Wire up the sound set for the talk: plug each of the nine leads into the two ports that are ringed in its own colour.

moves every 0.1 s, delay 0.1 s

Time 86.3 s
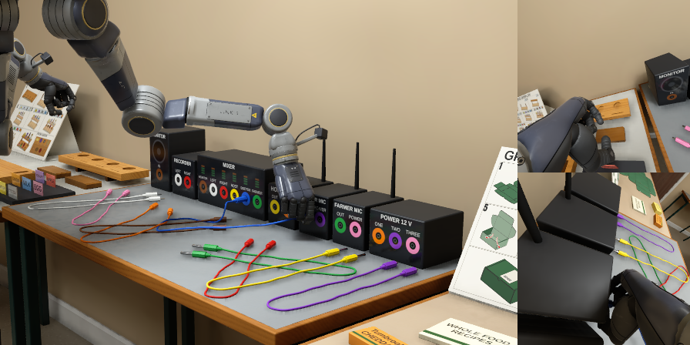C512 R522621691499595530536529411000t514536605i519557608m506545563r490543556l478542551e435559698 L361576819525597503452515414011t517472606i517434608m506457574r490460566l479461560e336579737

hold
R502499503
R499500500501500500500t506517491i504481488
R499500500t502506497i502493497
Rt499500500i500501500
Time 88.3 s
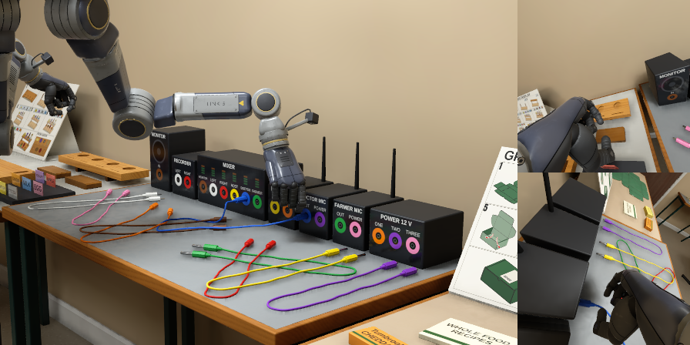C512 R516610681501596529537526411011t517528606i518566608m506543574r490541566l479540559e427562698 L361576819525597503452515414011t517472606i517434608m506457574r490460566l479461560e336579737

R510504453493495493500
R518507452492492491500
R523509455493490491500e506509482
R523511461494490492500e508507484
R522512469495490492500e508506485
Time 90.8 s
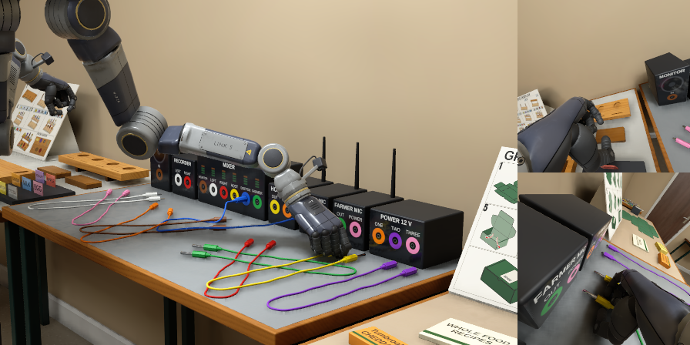C512 R536630652517598513563500422010t517529606i518565608m506544574r490540566l478540559e435568682 L362576819525597503452515414011t517472606i517434608m506457574r490460566l479461560e336579737

Ri500495500
Rt500502500i500495500
Ri501495500
Rt500502500i501495500
Rt501503499i501496498r500500499
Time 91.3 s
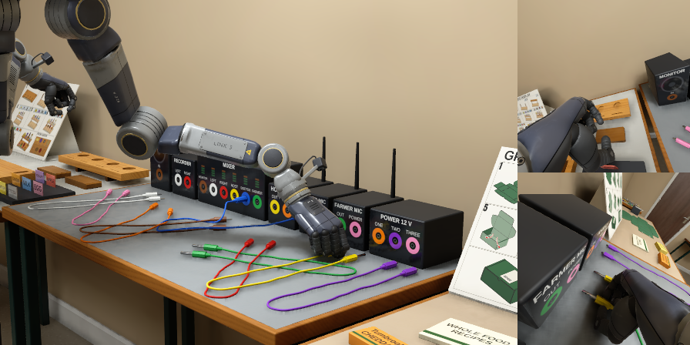C512 R536630652517598513563500422003t517532606i519558608m507544574r490540566l478540559e435568682 L362576819525597503452515414011t517472606i517434608m506457574r490460566l479461560e336579737

Rt501513493i502488492m500500498r500500497l501500498
Rt503522486i504481485m500500497
Rt503523485i505479484m500500497r500500497l501500497
Rt503524485i505478485m500500497r500500497
R500497499t503523486m500500497r500500497l500500498
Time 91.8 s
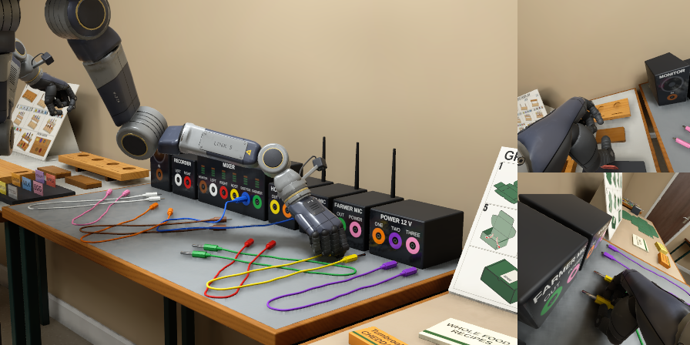C512 R536630652517598513563500422000t518535605i519557607m507544570r490540562l479540556e435568682 L362576819525597503452515414011t517472606i517434608m506457574r490460566l479461560e336579737

R500493500m500500497r500500497l500500498
R499486500i505478484m500500497r500500497l500500498
R498480500
R494474501t503523484m500500497r500501498l500501498
R488470504
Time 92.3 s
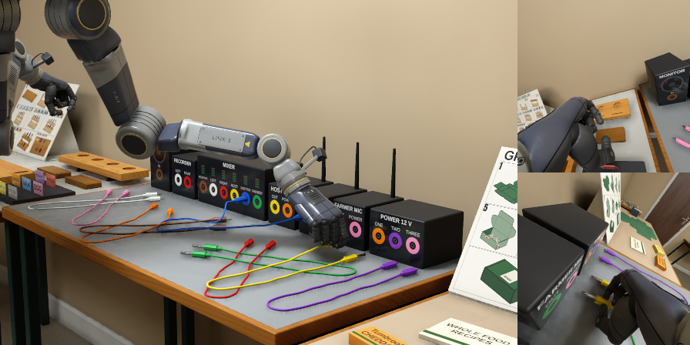C512 R536622652517598513563500422000t517536605i519557607m507544566r490540558l479540553e433568684 L362576819525597503452515414011t517472606i517434608m506457574r490460566l479461560e336579737

R478469508e479504506
R470470511t504523485m500501498r499501499l500501498
R463471513500500500500
R460473514499500500500
R459474515r500501499
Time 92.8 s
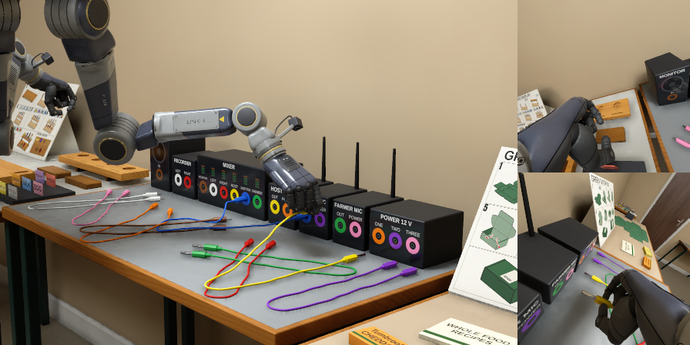C512 R519606659518598512563498422000t518536605i519557607m507545563r490541557l478542551e417573682 L361576819525597503452515414011t517472606i517434608m506457574r490460566l479461560e336579737

R459476515500500500500
R459480518500500500500
R460484523499500500500e477508465
R462490528
R464495532
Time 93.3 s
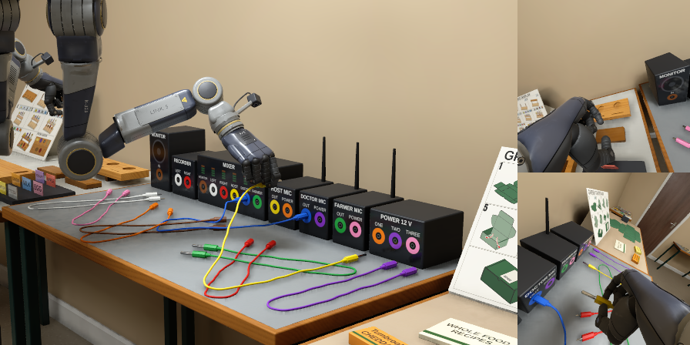C512 R498596671519598511563496423000t518536605i519557607m507545563r490542556l478542551e402578663 L361576819525597503452515414011t517472606i517434608m506457574r490460566l479461560e336579737

R464499534499500500500
R464501536
R465502536
R467503537499500501500
R471508539499500500500
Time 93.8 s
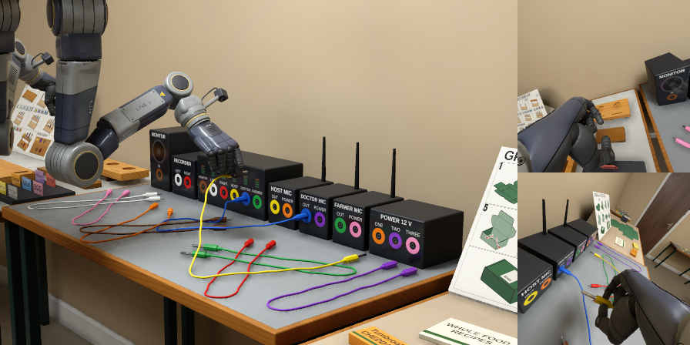C512 R480596690520598509563495423000t518536605i519557607m507545563r490542556l478542551e403579654 L362576819525597503452515414011t517472606i517434608m506457574r490460566l479461560e336579737

R475512540
R480518540499500500500
R485522541e482493533
R488524541e483491534
R488525540500500500500
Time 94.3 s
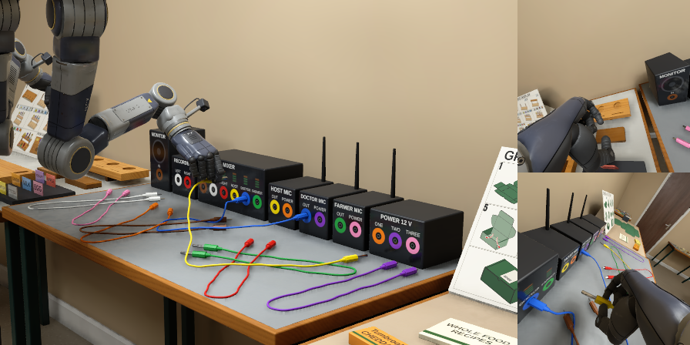C512 R470606713520598508563493423000t518536605i519557607m507545563r490542556l478542551e395576670 L361576819525597503452515414011t517472606i517434608m506457574r490460566l479461560e336579737

R489522536
R491518531500499499500
R494513522
R496508513
R498504505
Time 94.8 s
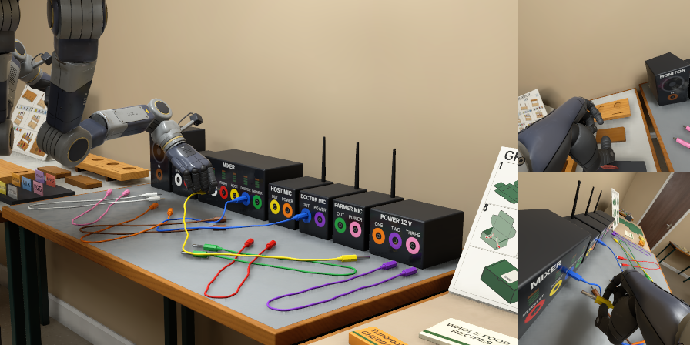C512 R466615729521598507564492423000t518536605i519557607m507545563r490542556l478542551e393572681 L361576819525597503452515414011t517472606i517434608m506457574r490460566l479461560e336579737

hold
hold
hold
hold
hold
R500500498
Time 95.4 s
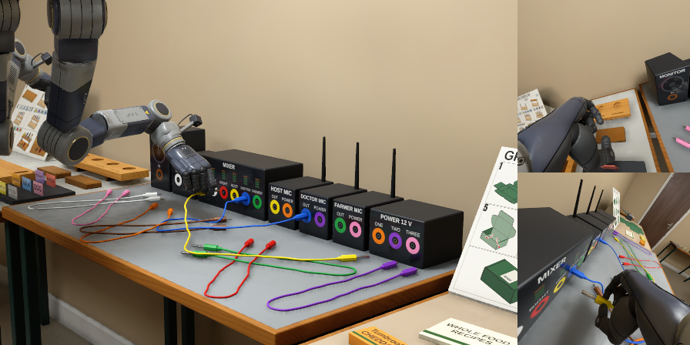C512 R466616729521598507564492423000t518536605i519557607m507545563r490542556l478542551e393572682 L361576819525597503452515414011t517472606i517434608m506457574r490460566l479461560e336579737

hold
R500499498500501500500
hold
hold
R503502501
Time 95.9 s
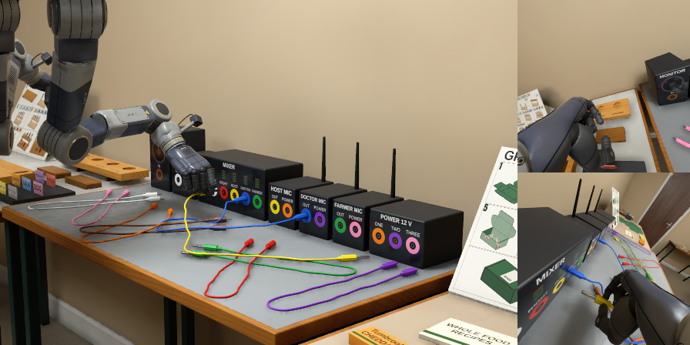C512 R466615729521598507563492423000t518536605i519557607m507545563r490542556l478542551e393572682 L361576819525597503452515414011t517472606i517434608m506457574r490460566l479461560e336579737

R506505503500501500500
R510508507500502500500
R513510510500502500500
R513509510500502500500
R511506508500502500500
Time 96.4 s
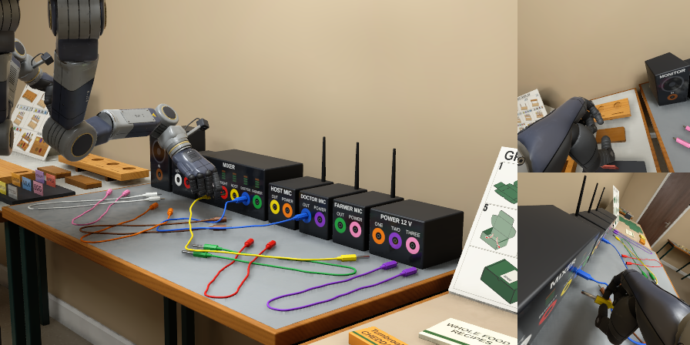C512 R471620732521598506561492421000t518536605i519557607m507545563r490542556l478542551e396569689 L361576819525597503452515414011t517472606i517434608m506457574r490460566l479461560e336579737

R508503505
R505501502
R503500502
R504499502
R505499503
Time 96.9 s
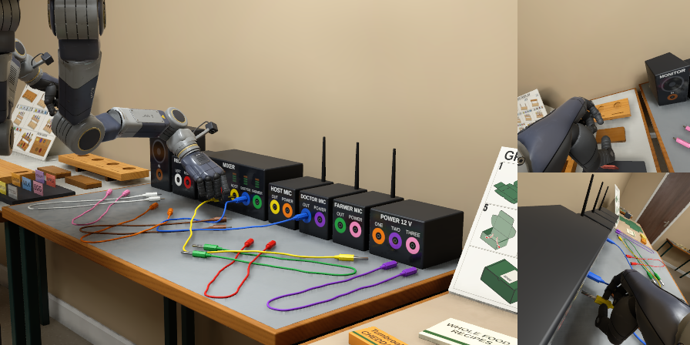C512 R475621735521598506560492420000t518536605i519557607m507545563r490542556l478542551e398567693 L361576819525597503452515414011t517472606i517434608m506457574r490460566l479461560e336579737

R505499503
R504499502
hold
hold
hold
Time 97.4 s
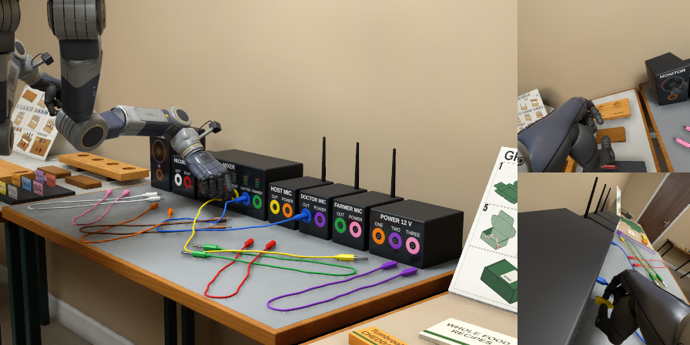C512 R476621737521598506560492420000t517536605i519557607m507545563r490542556l478542551e400566695 L361576819525597503452515414011t517472606i517434608m506457574r490460566l479461560e336579737

R502500501
R506500504500502500500
R506500505500505500500
R506499506501507499500
R507499507501508499500
R506499506501509500500
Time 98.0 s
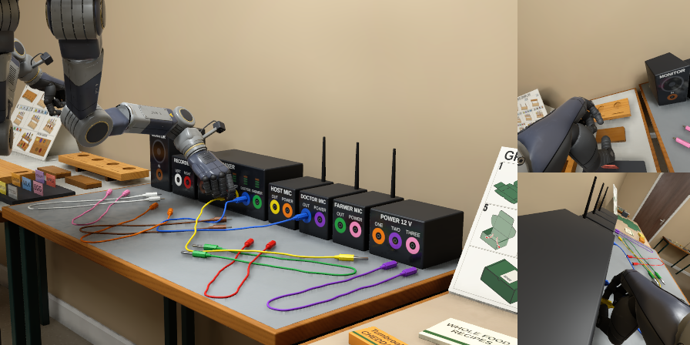C512 R478621739522598504554491416000t516536605i519557607m507545563r490542556l478542551e404563701 L361576819525597503452515414011t517472606i517434608m506457574r490460566l479461560e336579737

R507498507501509499500
R508498508501508499500
R510498509501506499500
R511498510501504499500
R509499509
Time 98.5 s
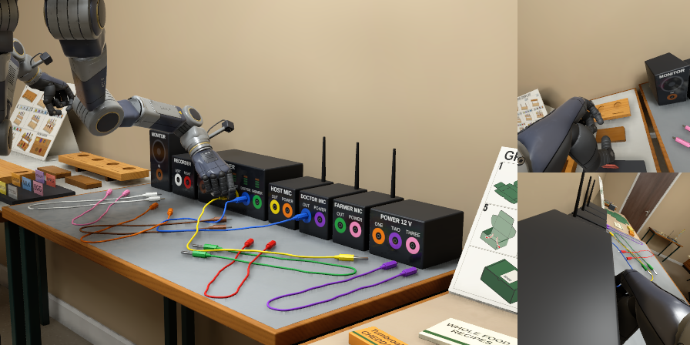C512 R481621741523597501541491409000t514536605i519557608m507545563r490542556l478542551e410557707 L361576819525597503452515414011t517472606i517434608m506457574r490460566l479461560e336579737

R507499507501500500500
R507498507
L501500500
hold
hold
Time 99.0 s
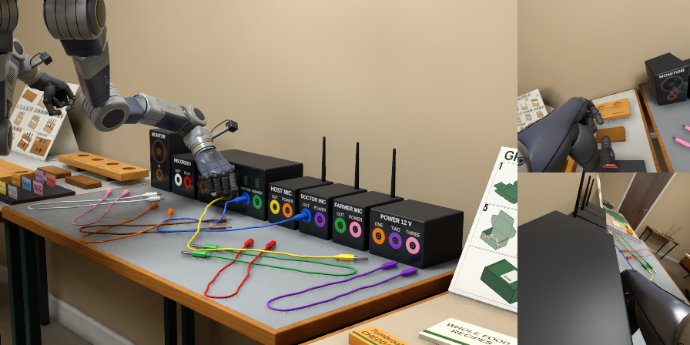C512 R481621741523597501539492408000t513537605i518558608m507545563r490542556l478542551e411557707 L361576819525597503452515414011t517472606i517434608m506457574r490460566l479461560e336579737

R503499503
R501499499500500500500t506517490i504481488r500501500
R501500499t502506497i501493497
R501500500t499500500i500501500r500499500
Rt500498500i500502500r500499500
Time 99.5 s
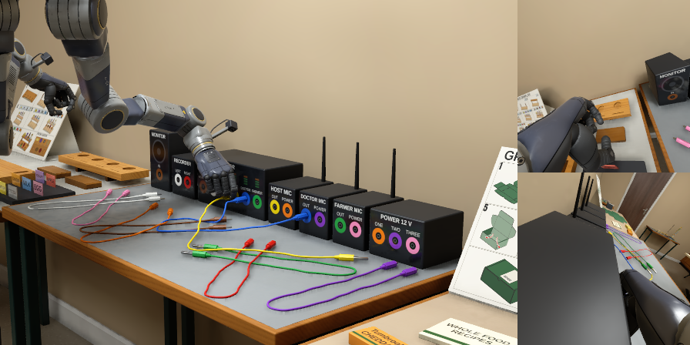C512 R481621741523597501539491408000t512536605i518558608m507545563r490543556l478542551e410557707 L361576819525597503452515413011t517472606i517434608m506457574r490460566l479461560e336579737

Rt500497500i500502500
R500500499t501496500i500503499
Rt503494501i499504499m500499505r500500503l500499503
Rt505495502i499503500m500498507r500499504
Rt505494501i499503500m500498507r500499507l501498506
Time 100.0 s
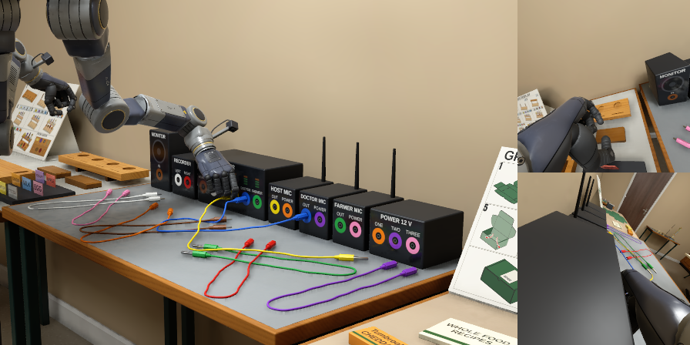C512 R481621742523597501539491408009t514530605i518564607m507544566r490542558l478541552e410557707 L361576819525597503452515414011t517472606i517434608m506457574r490460566l479461560e336579737

R499496498t505495501m500500506l500499503e497498502
R498493497r500500504l500500502e494498502
R495487496m500501503l500500502
R492482492r500500502
R489478485500501500500t500501500
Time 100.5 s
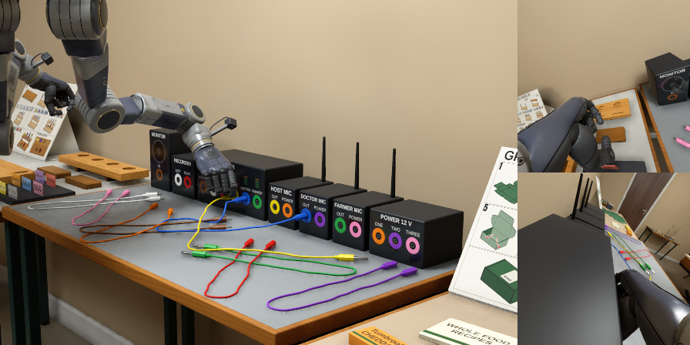C512 R480617740523597501540492409015t519524607i517566607m507543574r490541565l478539557e405558706 L361576819525597503452515414011t517472606i517434608m506457574r490460566l479461560e336579737

R487476477500502500500t498503499l501500502
R489477468500505500500
R494479459500507500500t499502500
R501481451501510501500
R508482447501512501500
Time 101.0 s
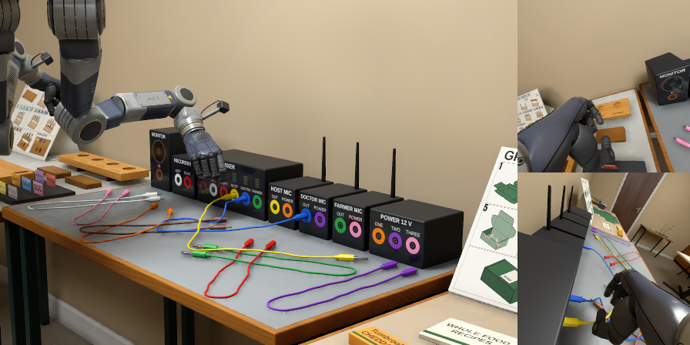C512 R475605724523597500532492406012t518527606i517566607m507543574r490541566l479539560e397565696 L361576819525597503452515414011t517472606i517434608m506457574r490460566l479461560e336579737

R512484445501513500500e502507490
R515485445500513500500
R518488446500512500500
R523491447501512500500
R529495449501511500500
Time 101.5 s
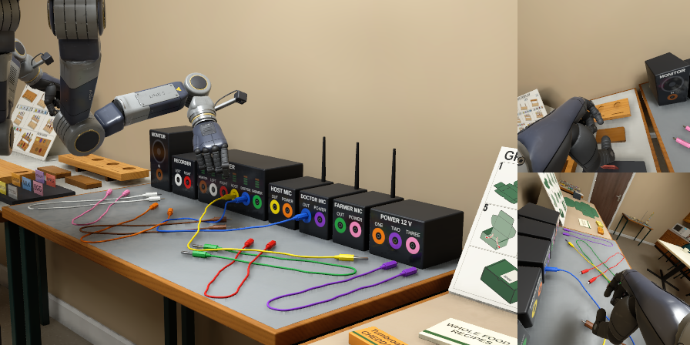C512 R482597695522598497509494401012t518528607i517566607m507543574r490541566l479539560e401569691 L361576819525597503452515414011t517472606i517434608m506457574r490460566l479461560e336579737

R533498451501510500500
R534500452501509499500e528495510
R535501453501509499500
R536505456501508499500
R538509460501506499500
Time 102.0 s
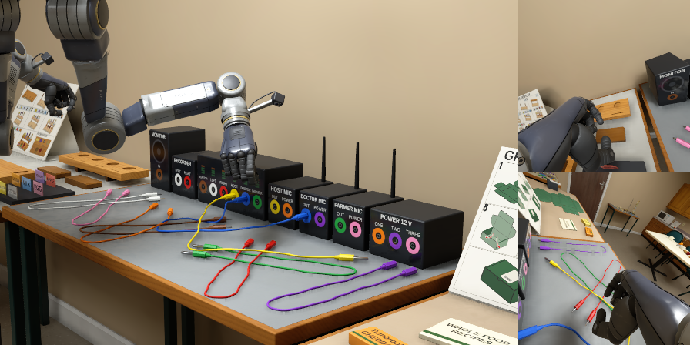C512 R500597669521598495491497400012t518528607i517566607m507543574r490541566l479539560e418566695 L361576819525597503452515414011t517472606i517434608m506457574r490460566l479461560e336579737

R541516465501505499500
R544522470501504499500
R545526474
R545527477500502499500
R541525480501502499500
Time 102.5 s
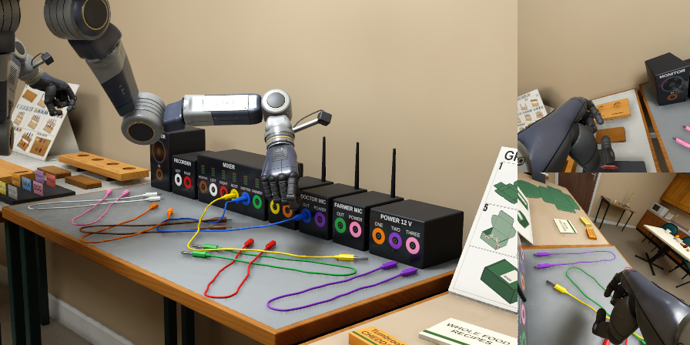C512 R523608651520598495483498401012t518528607i517566607m507543574r490541566l479539560e442560692 L362576819525597503452515414011t517472606i517434608m506457574r490460566l479461560e336579737

R535522483501501498500
R525516488
R515509493500500499500
R507503498
hold
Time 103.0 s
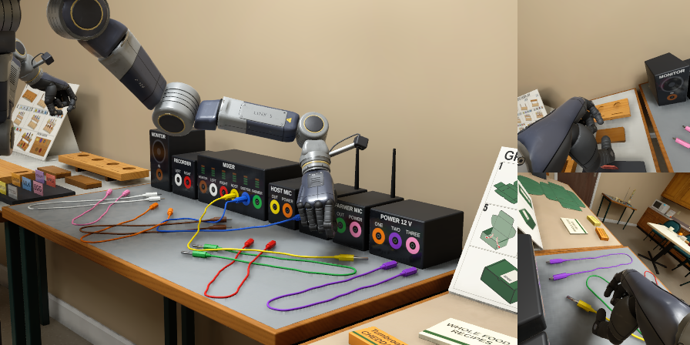C512 R537617644521598495480500402012t518528607i517566607m507543574r490541566l479539560e455555684 L362576819525597503452515414011t517472606i517434608m506457574r490460566l479461560e336579737

R500499501
hold
R500500500
R502503500
R504507499
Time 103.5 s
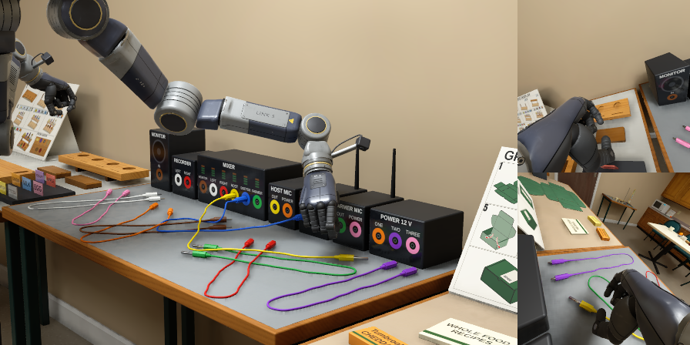C512 R538617644521598495481500402012t518528607i517566607m507543574r490541566l479539560e455555684 L362576819525597503452515414011t517472606i517434608m506457574r490460566l479461560e336579737

R507513499501501500500
R509518499
R508518499500501499500
R505515499500501499500
R502512499
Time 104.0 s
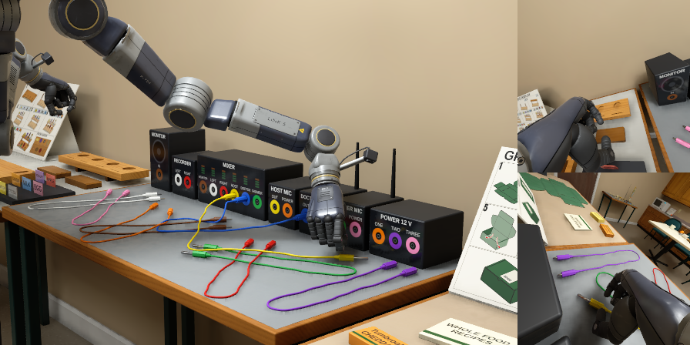C512 R542626644522598495479500402012t518528607i517566607m507543574r490541566l479539560e462551677 L362576819525597503452515414011t517472606i517434608m506457574r490460566l479461560e336579737

R500509500
R499506500
R499504500t500504500i501496501
hold
Rt500504500i501495500
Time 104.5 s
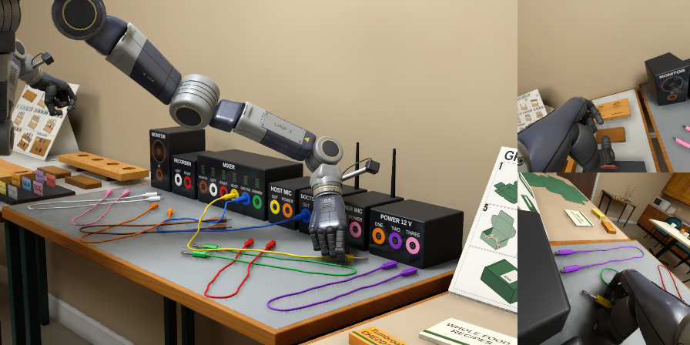C512 R543630644522598496479500402009t518530607i518564608m507543574r490541566l479539560e465550673 L362576819525597503452515414011t517472606i517434608m506457574r490460566l479461560e336579737

Ri500494500
Rt500502500i500495500
Rt500502500i501495500
Rt500503498i501495497
Rt501513492i502487491m500500497r500500498l500500498
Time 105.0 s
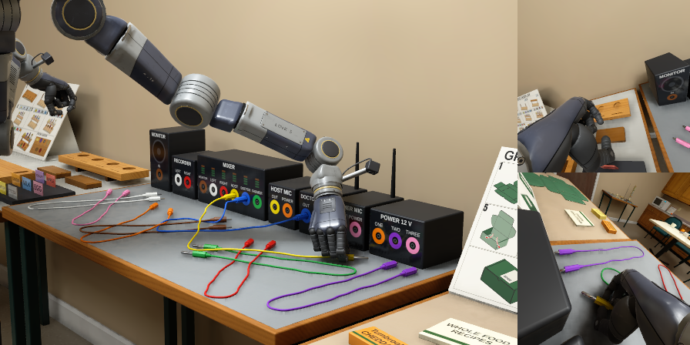C512 R543630644522598496479500402003t518532607i519558609m507543574r490541566l479539560e465550673 L362576819525597503452515414011t517472606i517434608m506457574r490460566l479461560e336579737

Rt503522486i505480485r500500497
Rt503523485i502479484m500500497r500500497l501500497
Rt505525484i501478484m500500497r500500497
R498497499t505524485m500500497r500500497l501500498
R498493499i505477483m500500497r500500497l500500498
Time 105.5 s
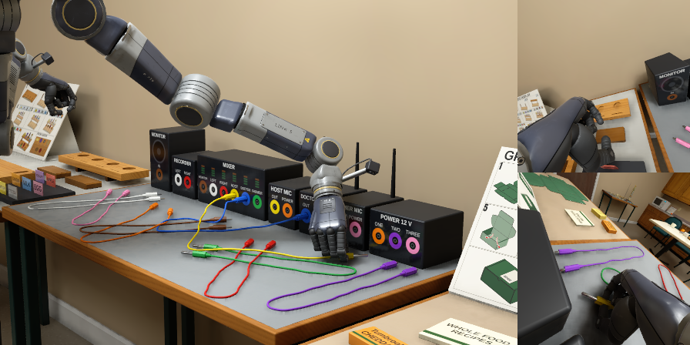C512 R543630644522598496479500402000t517535606i519557608m507544569r490540562l479539556e464550674 L362576819525597503452515414011t517472606i517434608m506457574r490460566l479461560e336579737

R498487500m500500497r500500497l500500498
R498480500e494500515
R494474502m500500497r500501497l500501498
R488470504501499500500
R478470507502498500500
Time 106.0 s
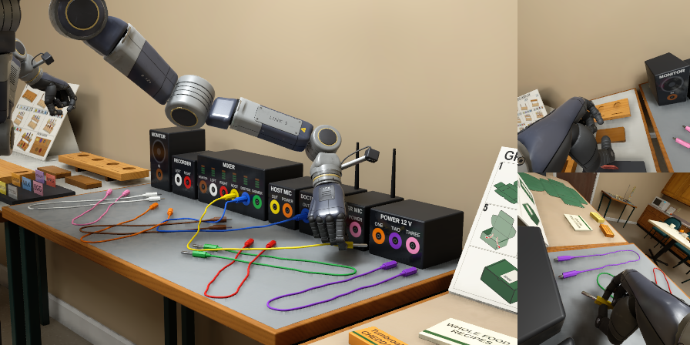C512 R541620644522598496479501402000t517535606i519557608m507544565r490541558l479540553e458553683 L362576819525597503452515414011t517472606i517434608m506457574r490460566l479461560e336579737

R470471510503497500500m500501498r499501499l500501499
R464473512504497499500
R460476514504496499500e459513520
R459480518504494500500r500501499l500501499
R461485522505491500500
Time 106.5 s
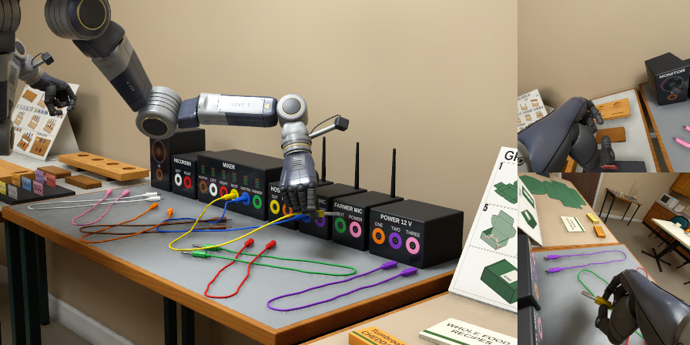C512 R524606652523597504486507401000t517535606i519557608m507545563r490542557l478541552e436561695 L361576819525597503452515414011t517472606i517434608m506457574r490460566l479461560e336579737

R463491526505488500500
R464495530505486501500
R466499533506484501500
R468502534506483501500e461512488
R471507536505482502500
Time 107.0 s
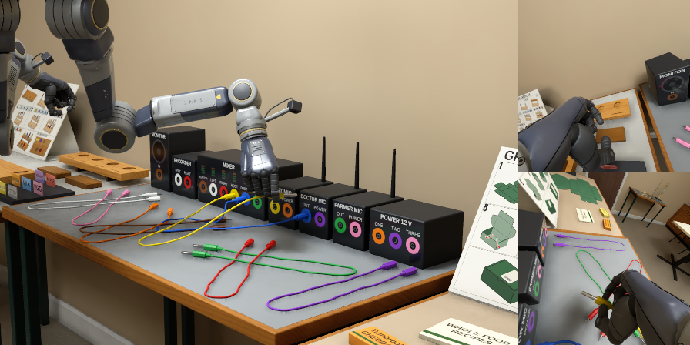C512 R504603669520596519512517402000t517535606i519557608m507545563r490543556l478542551e412569691 L361576819525597503452515414011t517472606i517434608m506457574r490460566l479461560e336579737

R476511538505480502500
R481516539505478502500
R485519539505477503500
R488520535504479503500
R491517530503483502500
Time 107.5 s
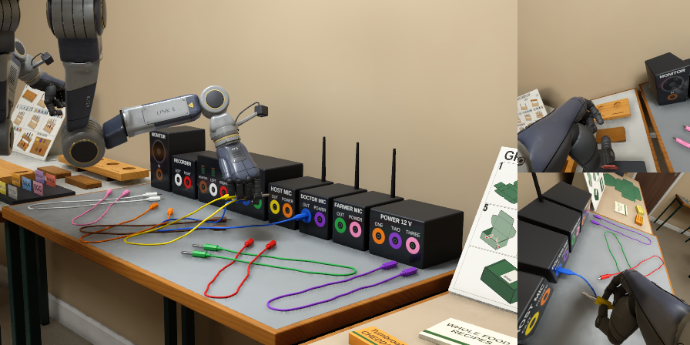C512 R493610691506594533548526416000t517535606i519556608m507545563r490543556l478542551e401574681 L361576819525597503452515414011t517472606i517434608m506457574r490460566l479461560e336579737

R493512522502488502500
R496507513502492501500
R498503505
R499500500501499500500
hold
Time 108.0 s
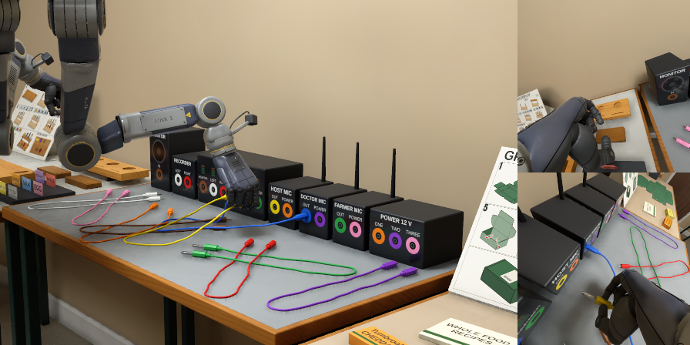C512 R490615700498593536560529426000t517535606i519557608m507545563r490543556l478542551e400574678 L361576819525597503452515414011t517472606i517434608m506457574r490460566l479461560e336579737

R500500499
hold
R503502501
R506504504499501501500
R510508507499502501500
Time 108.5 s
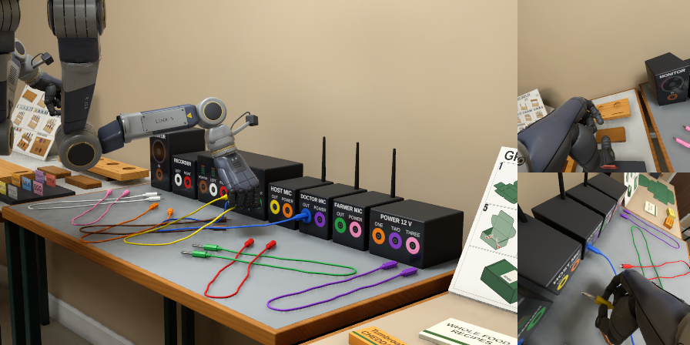C512 R491616701498593535560530426000t517535606i519557608m507545563r490543556l478542551e401574681 L361576819525597503452515414011t517472606i517434608m506457574r490460566l479461560e336579737

R513511510499502501500
R513509510
R511506508499501500500
R508502505
R505500503
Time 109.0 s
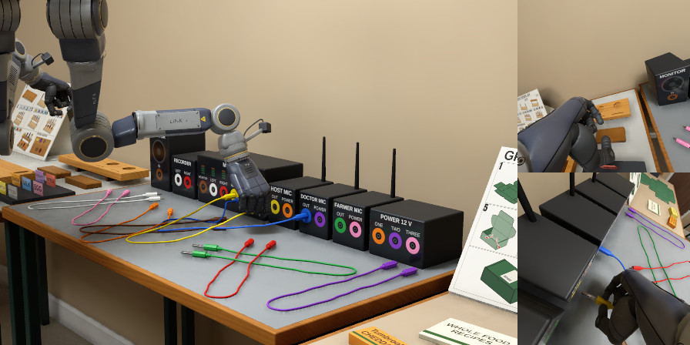C512 R498621705497594534558529424000t517535606i519557608m507545563r490543556l478542551e407570689 L361576819525597503452515414011t517472606i517434608m506457574r490460566l479461560e336579737

R504500502
R504500503
R504499504
R504499503
R503500501
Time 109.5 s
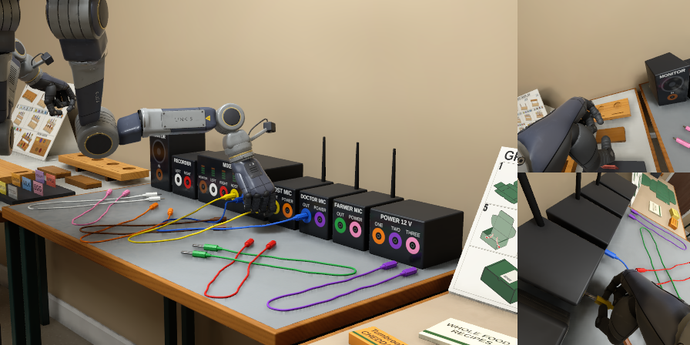C512 R500621708497594534558529424000t518535606i519557608m507545563r490543556l478542551e409569691 L361576819525597503452515414011t517472606i517434608m506457574r490460566l479461560e336579737

hold
hold
hold
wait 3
R503499502500501501500
R506499505500502501500
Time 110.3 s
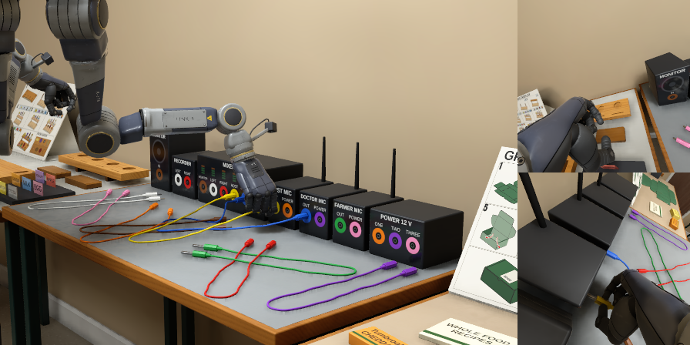C512 R501621708497594534557529424000t517535606i519557608m507545563r490543556l478542551e410568692 L361576819525597503452515414011t517472606i517434608m506457574r490460566l479461560e336579737

R506500505499505501500t505523485i506477481r500501500
R506499507499507501500
R507498508499508502500
R506499506499508502500
R507498508499508501500
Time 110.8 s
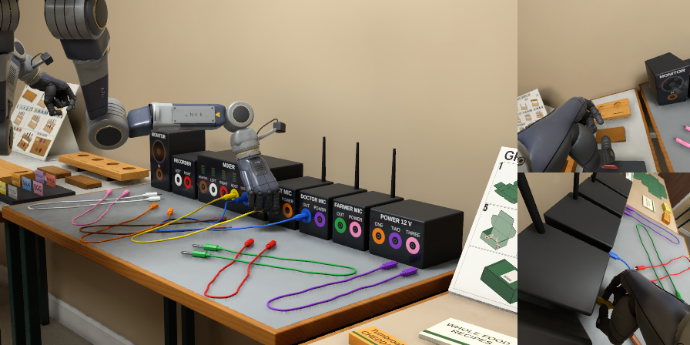C512 R503621710498595532547529416000t516535606i518557608m507545563r490543556l478542551e415565698 L361576819525597503452515414011t517472606i517434608m506457574r490460566l479461560e336579737

R508498509499508501500
R510498511499506501500t506523484i506476482
R511498512500503500500
R511498512
R509498510500500500500
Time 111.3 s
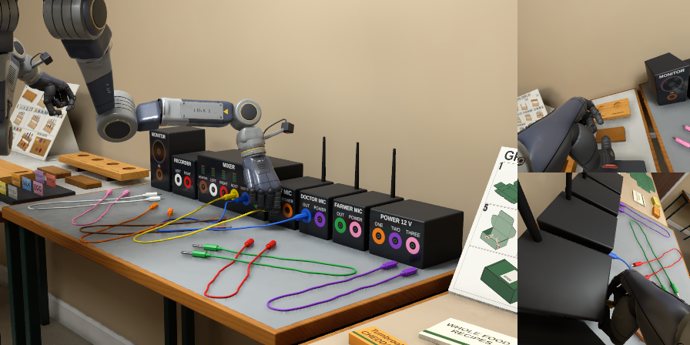C512 R506621712499595530538528412000t513536605i518557608m507545563r490543556l478542551e419561701 L361576819525597503452515414011t517472606i517434608m506457574r490460566l479461560e336579737

hold
hold
hold
hold
R503499503
R501500500500500500500t506518490i504481487e499498503
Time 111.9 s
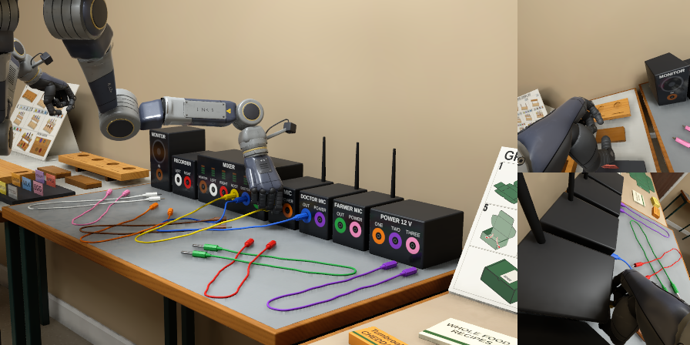C512 R506621712499595530537528412000t512536605i518557608m507545563r490543556l478542551e420561701 L361576819525597503452515414011t517472606i517434608m506457574r490460566l479461560e336579737

R501500500t502507497i501493497
Rt500499500i500501500
R501500501t500498500i500502500
Rt501497500i500502500
Rt501495501i500503500
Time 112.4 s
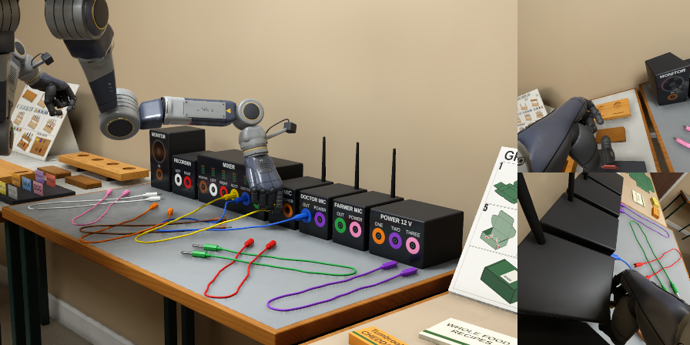C512 R506621712499596530537528411003t512534605i518560609m507545563r490543556l478542551e420561702 L361576819525597503452515413011t517472606i517434608m506457574r490460566l479461560e336579737

Rt503494501i499506499m500499505r500498503l501498502
Rt504496500i499504499m500498507r500499503l500499503
Rt504499500m500498507r500498506l500499504
Rt504500501m499500506r500499504l500499503
Rt504498501i500502500m499501504l501497504
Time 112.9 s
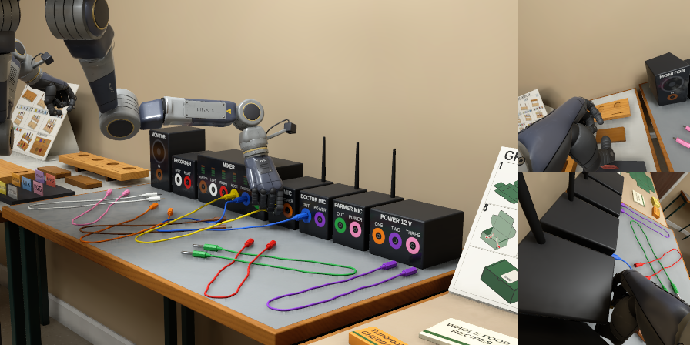C512 R506621712499596530537528411009t515530606i517565608m507542571r490541562l478540555e419561702 L361576819525597503452515414011t517472606i517434608m506457574r490460566l479461560e336579737

R499497499t504497501m500501503r500500502l501498503
R498493498i500501500r500500502
R494487496r500500502l500500501
R490481493t503497500r500500502l500501501
R482477489500499500500t500499500
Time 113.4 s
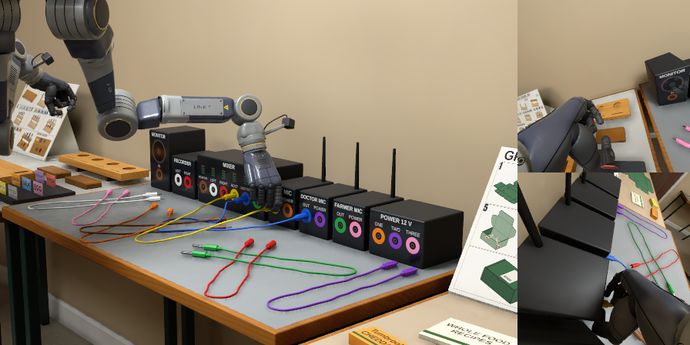C512 R504615711499595530537528412013t519527607i517566608m507543574r490541565l479539559e417561702 L362576819525597503452515414011t517472606i517434608m506457574r490460566l479461560e336579737

R474476488499497500500t498501500l500500501
R463479490498494499500
R454482495498491498500
R447485502498488497500e458516466
R443487509497486496500
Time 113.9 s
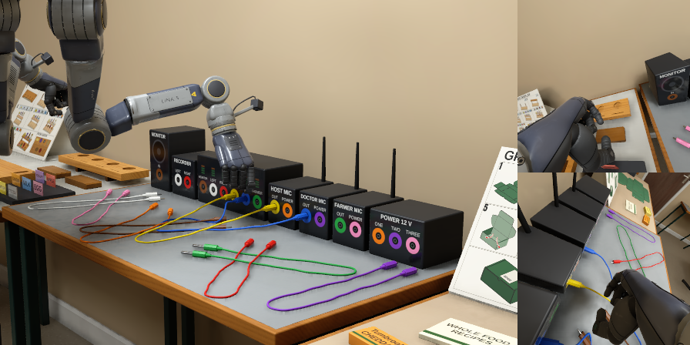C512 R482605708499596527550524417012t518528607i517566608m507543574r490541565l478539559e398569690 L361576819525597503452515413011t517472606i517434608m506457574r490460566l479461560e336579737

R443490514496484496500
R444494519497483496500
R446497524497482495500
R447500529497481495500
R451505533498480495500
